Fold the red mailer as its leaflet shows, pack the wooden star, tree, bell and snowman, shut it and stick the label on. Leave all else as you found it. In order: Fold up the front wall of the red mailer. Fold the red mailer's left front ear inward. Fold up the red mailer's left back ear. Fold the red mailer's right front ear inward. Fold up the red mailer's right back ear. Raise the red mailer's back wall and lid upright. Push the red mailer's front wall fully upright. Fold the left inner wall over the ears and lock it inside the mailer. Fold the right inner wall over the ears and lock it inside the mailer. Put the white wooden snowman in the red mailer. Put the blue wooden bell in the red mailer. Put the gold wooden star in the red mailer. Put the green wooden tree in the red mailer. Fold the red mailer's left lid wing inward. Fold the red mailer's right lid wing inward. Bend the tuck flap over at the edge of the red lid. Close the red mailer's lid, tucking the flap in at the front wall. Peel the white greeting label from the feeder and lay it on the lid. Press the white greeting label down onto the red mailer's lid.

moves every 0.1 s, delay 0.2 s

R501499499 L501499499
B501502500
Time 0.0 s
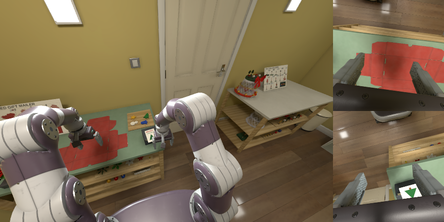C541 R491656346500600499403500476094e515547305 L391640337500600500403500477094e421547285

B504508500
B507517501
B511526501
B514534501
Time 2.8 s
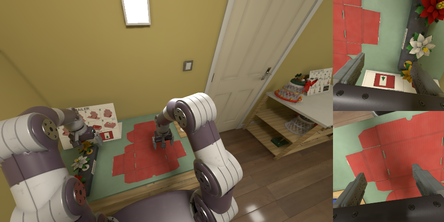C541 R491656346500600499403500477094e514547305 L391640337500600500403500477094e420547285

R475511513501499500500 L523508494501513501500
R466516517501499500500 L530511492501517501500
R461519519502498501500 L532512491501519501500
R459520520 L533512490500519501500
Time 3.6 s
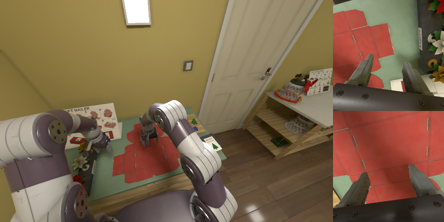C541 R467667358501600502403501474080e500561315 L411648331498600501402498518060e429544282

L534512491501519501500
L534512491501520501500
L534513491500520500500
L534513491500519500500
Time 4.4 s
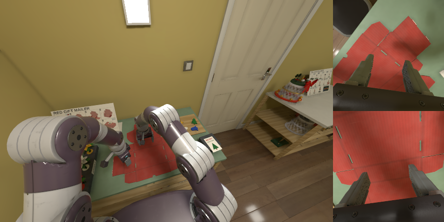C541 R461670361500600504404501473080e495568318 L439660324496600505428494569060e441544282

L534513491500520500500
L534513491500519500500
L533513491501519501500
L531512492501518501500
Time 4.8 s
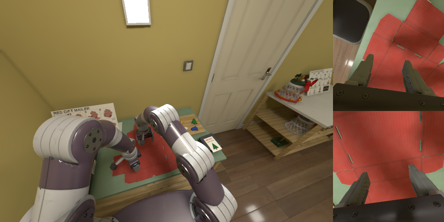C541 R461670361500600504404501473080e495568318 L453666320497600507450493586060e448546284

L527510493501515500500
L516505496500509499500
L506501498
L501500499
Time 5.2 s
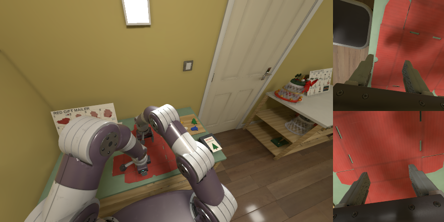C541 R461670361500600504404501473080e494568318 L464671317497600509472491596060e456549285

hold
hold
hold
R500498499
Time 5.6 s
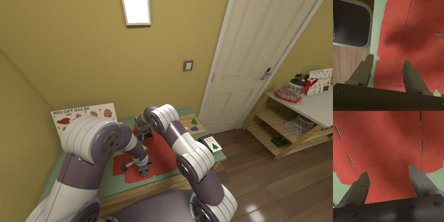C541 R461670361500600504404501473080e495568318 L465671317498600508473492596060e457550286

R501498499 L501499499
hold
hold
R500499499
L500499500
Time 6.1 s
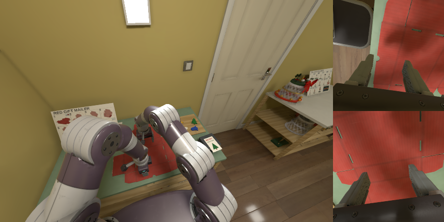C541 R461670361500600504404501473080e495568318 L465671317498600508473492596060e457549286

R500501499 L500501500
R500508499e500509500 L500507499e501508501
R501516499e500517501 L501516499e501517500
R501523499e499522501 L501523499e501523502
R500523499e499523502 L500523499e501523503
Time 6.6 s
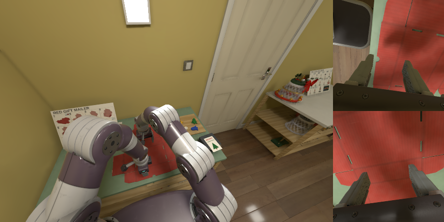C541 R461671361500600504404501473080e494567318 L465671317498600508473492596060e457549286

R500522499e499522501 L500522499e501522502
R500519499e500521500 L500520499e501521500
R500517499e501520500 L500518499e500519499
R500512499e502517499 L500512499e499516495
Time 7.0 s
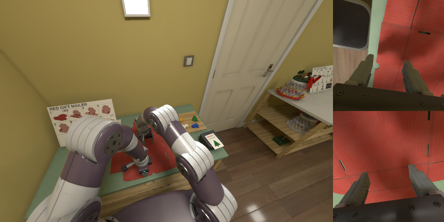C541 R461672361500600504404501473080e494568318 L465672317498600508473492596060e457549287

L501505500
hold
hold
L500500499
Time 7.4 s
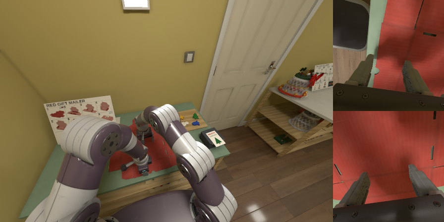C541 R461670361500600504404501473080e495567318 L465670317498600508473492596060e457549286

R501500500
R501503500 L500502499
R501512500 L500509498
R501520501 L500515497501499501500
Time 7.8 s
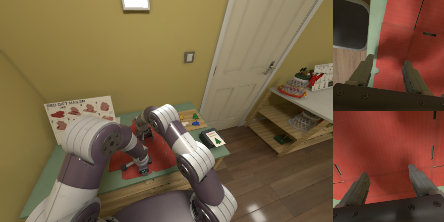C541 R461670361500600504404501473080e495568318 L465671317498600508473492596060e457549286

R501518501 L500516498
R501513500500499500500 L500512498
R500510499 L500509498
R500510499 L500507499
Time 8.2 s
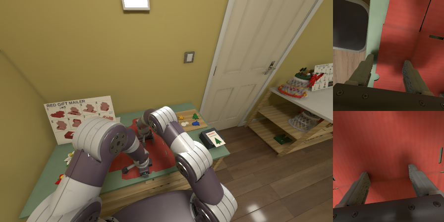C541 R461677362500600503404501473080e493572320 L465677316497600509473491596060e458553288

hold
hold
R501513499 L498503504
R502515499 L497500509
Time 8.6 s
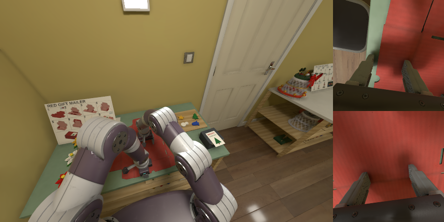C541 R461678363499600503404500472079e493573322 L465678317497600508472491596058e458555291

R503515497 L496498512
R504515496 L496497513
R504515495 L498496508
L499494507
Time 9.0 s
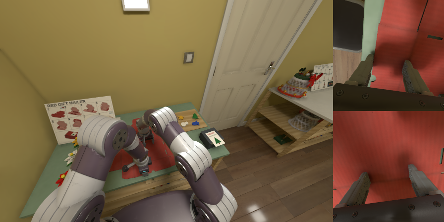C541 R461678363499600504404500472079e493573322 L464677319497600508472492596061e458555293

L499491507
L499490507
L499489508
L499488509
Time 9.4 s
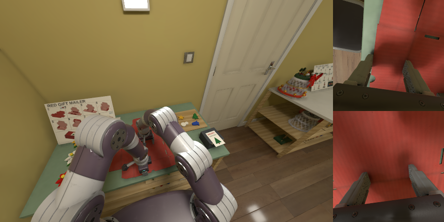C541 R461678363499600505404500472079e493573322 L464675320497600508473492596062e457554292

L498486510
L498487509
R503514497 L501494501
R503511499 L503502491
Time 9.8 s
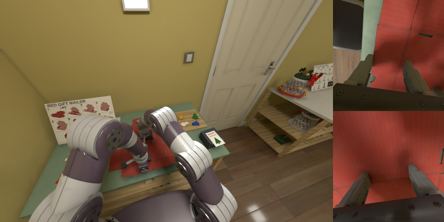C541 R461678363499600505404500472079e493573322 L463671321497600507473492596062e456551290

R504501500 L504507488
R508490500 L503509493
R524486502502500500500 L502509497
R540488501504500500500 L501508498
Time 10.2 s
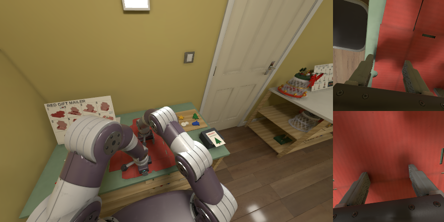C541 R462677362500600503404501472080e494572321 L465672317497600509473491596060e457550287

R541497492507500500500 L500507498501500500500
R531503484509500501500 L500507499502500500500
R517508486506500501500 L500504500
R506511494
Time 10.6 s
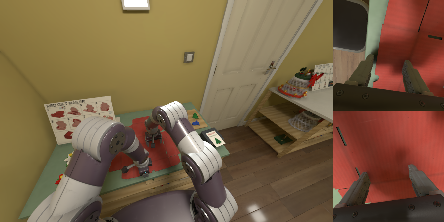C541 R476674361499599510404502472080e501564318 L465676317497599510473490596060e458553289

R501512499
R500510500
R500511500
hold
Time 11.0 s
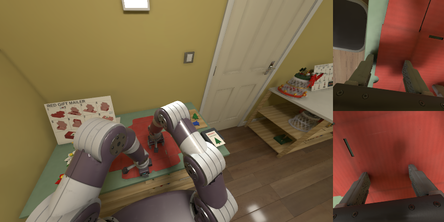C541 R479677359497599514404501472079e502563318 L465677317497599511473489596060e458554289

hold
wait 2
L498500501
L498501502
hold
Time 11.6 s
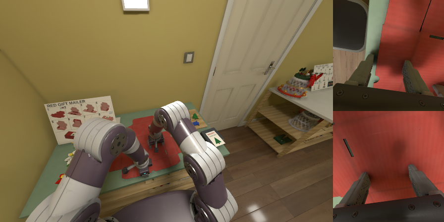C541 R478677359497599513404500472079e502564318 L465677317497599511473489596060e458554290

L499500501
hold
hold
R502511499 L498500504
R503512498 L496499507499501501500
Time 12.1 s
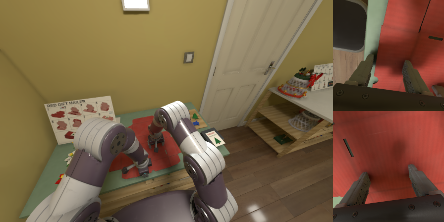C541 R478677359497599513404500472079e502564318 L464677318497599511472489596060e458554290

R503513498 L497496508
L498493507500500500500
L497488509
L494484510
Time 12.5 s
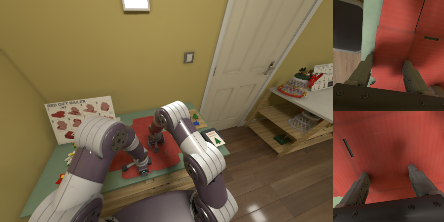C541 R479677359496599514404500472079e502563318 L463676319496600509473490596061e458554292

L489482512500500500500
L485482513
R504513497 L482483516499500499500
L481484519499500499500
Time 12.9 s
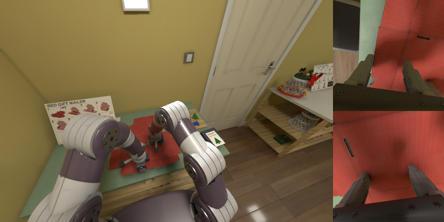C541 R478677360496599514404500473080e502564319 L460670322497600508473491596061e455550290

L482488525499499500500
L485492530
L487499533500500501500
L489506534500500501500
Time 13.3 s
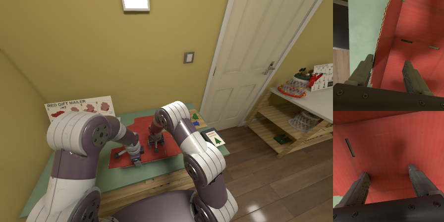C541 R479677359496599514404500473080e503563318 L453664331499600505473495596061e449548290

L490513531
L492517526
L495513516
L499505505
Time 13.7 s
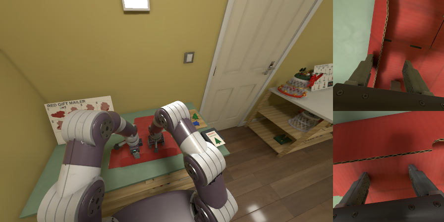C541 R479677359496599514404500473080e503563318 L450667342499600504473496596060e447553297

L501493490500500500500
L502486478499500500500
L503489465498500500500
R504513497500499498500 L503496458498500500500
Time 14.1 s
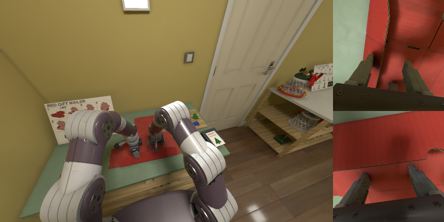C541 R479677359496599514404500473080e503563318 L449667341499600503473496596060e447555299

L503503458498500499500
L504506464498500499500
L503505478498500500500
hold
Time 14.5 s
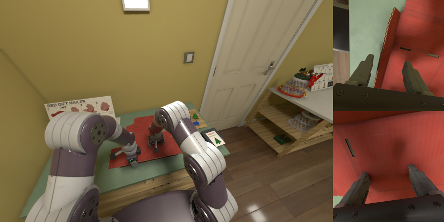C541 R479677359496599515404500473080e503563318 L450666325500600501473498596060e447549290

L500500499
hold
hold
hold
L501500500
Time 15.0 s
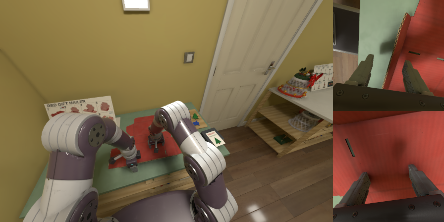C541 R479677359496599515404500473080e503563318 L451667321499600500473500596060e447548289

L502500500
hold
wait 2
R503513498 L486503500500501500500
R503512498 L470505501499502500500
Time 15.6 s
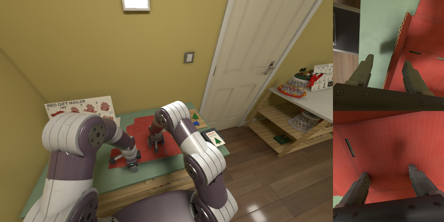C541 R479677359496599515404500473080e503563318 L451667321499600500473500596060e448548289

L461506501499502499500
L460506503499502499500
L467504512
L477501523500498501500
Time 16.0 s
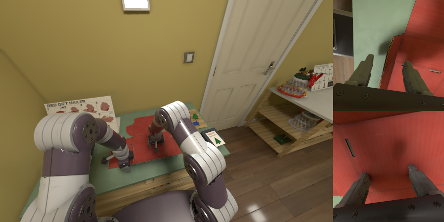C541 R479677359496599514404500473080e503563318 L439669321501600499475501597060e441549290

L484500528500494501500
L487500529500491501500
L489503526500487500500
L494503524500484500500
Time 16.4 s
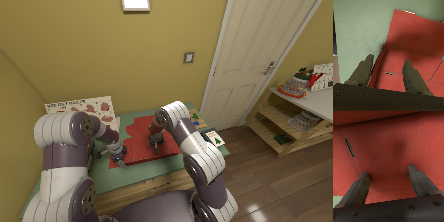C541 R478677359496599515404500473080e502564318 L430669330502600498470502596060e435552294

L500501524500482500500
R502512498 L507500526501481500500
L513502521501481500500
L518502515501482500500
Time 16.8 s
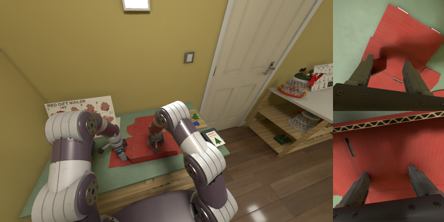C541 R479677359496599515404500474079e503563318 L428669340503600497449504586060e434556300

L523505507500482499500
L526508502500482499500
L527511494500481499500
L527515489500481499500
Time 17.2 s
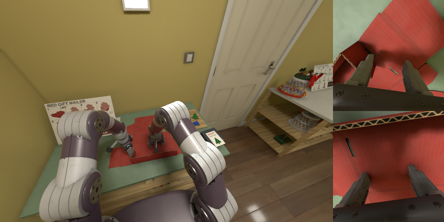C541 R479677360497599514404500474079e503564318 L436670345504600498429504570059e437559303

L523517486499482500500
L515508487500486500500
L507503490500492500500
L500500497500497500500
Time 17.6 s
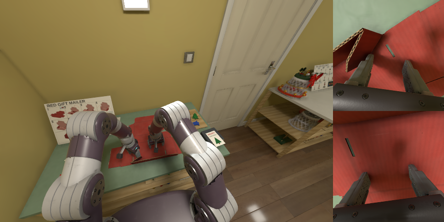C541 R478677359497599514404500474079e502563318 L445675340506600498413506549060e442559303

L488495507500499500500
L475490513
L463488509
L458488503500499500500
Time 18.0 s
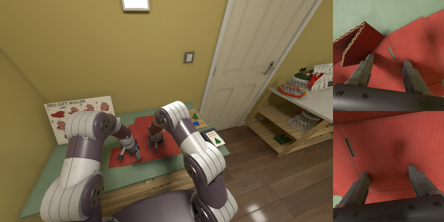C541 R478677359497599514404500474079e502563318 L443674340506600498411506545060e441559303

L467493507501493500500
L480498515501487500500
L489501520501484500500
L492502522502483500500
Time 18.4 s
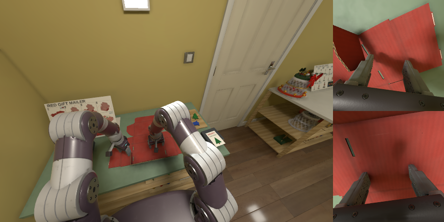C541 R479677359497599514404500474079e503563318 L429670344507600500408506539060e433558301

L494502522502482499500
L494502522502482499500
L494502522502482499500
L495503522502482499500
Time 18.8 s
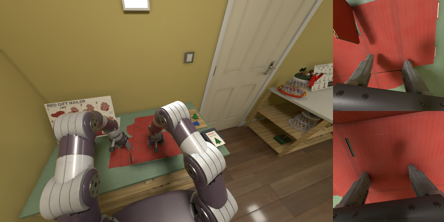C541 R479677359497599514404500474079e503563318 L425671353508600503401507514060e431562305

L495503522503482499500
L496504522503483500500
L497508517502487500500
L498512511501491500500
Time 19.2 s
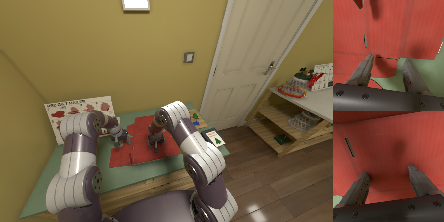C541 R479677359497599514404500474079e503563318 L423672362507599508401508488060e429566308

L499512506
L500510502
L500506500
hold
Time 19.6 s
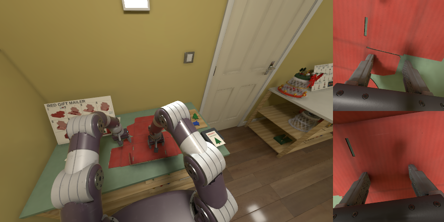C541 R479677359497599514404500474079e503563318 L423677366506599510403509477060e429571312

hold
R503512498 L505502504500501499500
R503513499 L510501507500502499500
L511501507
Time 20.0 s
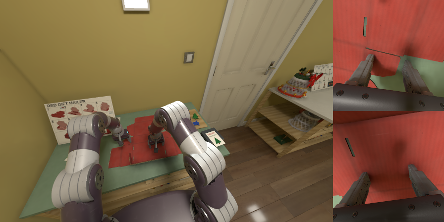C541 R478677359497599514404500474079e502564318 L422677366506599510403508477060e429572312

L508501504
L505499503
L504498503
L505493503
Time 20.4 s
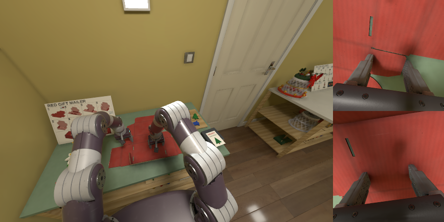C541 R479677360497599514404500474079e503564319 L425677368506599509403508479062e431573314

L505489502
L507485502
L507486502
L501497501501500497500
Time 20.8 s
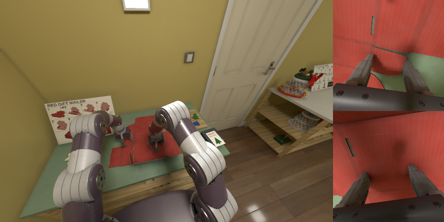C541 R479677359497599514404500474079e503564318 L426674368506599510403508479061e431571313

L494510499501500495500
L494515499501500495500
L498512500501500497500
L503507501
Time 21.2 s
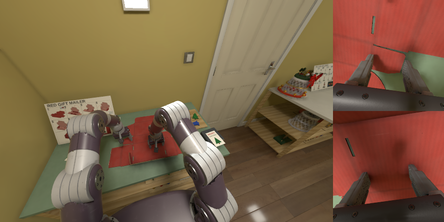C541 R479677359497599514404500474079e503564318 L424675368510599510403512479060e430570312

L505501501500500499500
L506496502500500497500
L506490502501500496500
L507485502502500495500
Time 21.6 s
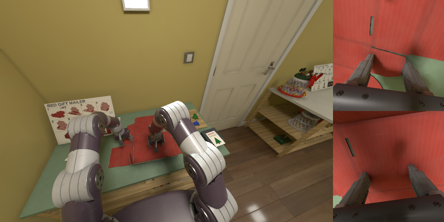C541 R479677359497599514404500474079e503564318 L425676368513599511403515479061e428572313

L510482503502500494500
L513482504501500493500
L516482504501500493500
L517485504501500494500
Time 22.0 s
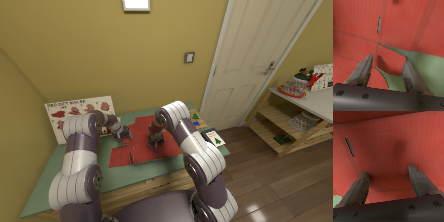C541 R479677360497599514404500474079e503564319 L427670369518597513404521479061e428569311

L515489504501500496500
L509494503
hold
hold
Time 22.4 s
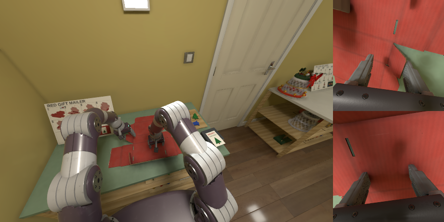C541 R479677359497599514404500474079e503564318 L433665370525596514406527480060e429566309

hold
R503512499 L512498504
L524497507500501500500
L531498508501501498500
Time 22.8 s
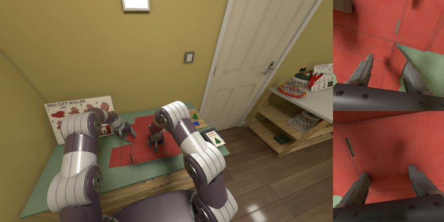C541 R479677359497599514404500474079e503564318 L434664370525596514406528479060e430566309

L532501507501500496500
L530508507501500495500
L527515506501500495500
L520521505501500495500
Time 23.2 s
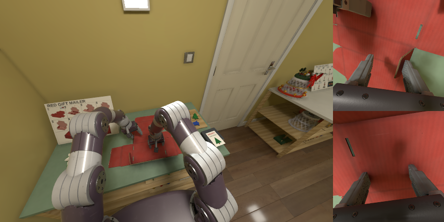C541 R479677359497599514404500474079e503564318 L446664373528595515407531480060e435567310

L513523503501500495500
L507516502
R503509498 L502504500
R507498496499499498500 L495490495500500503500
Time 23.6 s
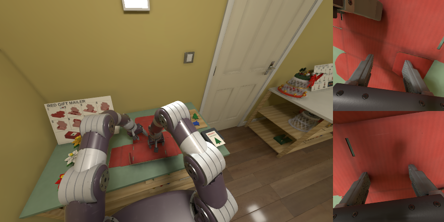C541 R479677359497599514404500474079e503564318 L454672375534593516409537481060e437572314

R513484491497500499500 L491480489499500507500
R525474484497501500500 L495481478499500512500
R536472476497501500500 L503491468499500516500
R542476473496501500500 L508504464499500518500
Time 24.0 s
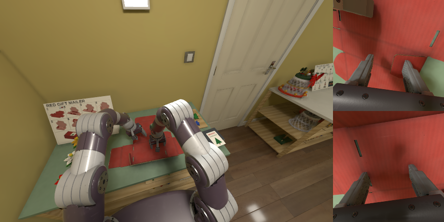C541 R483673356497599511403500474080e505561315 L451668371528595515407531480060e438568310

R543478473495501500500 L510513467498499518500
R542479473495502500500 L509519476499499515500
R542481472495502500500 L507523485500500511500
R542488471495502500500 L503520491
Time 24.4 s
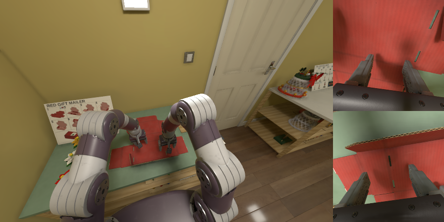C541 R499663346496600506403498476080e516550308 L454670358504599514402506479060e447561304

R542496471495502500500 L501514496
R537506474496501500500 L500510499
R530514479497501500500e508501499 L500510499e501505509
R517525488e504510518 L499511499e501504507
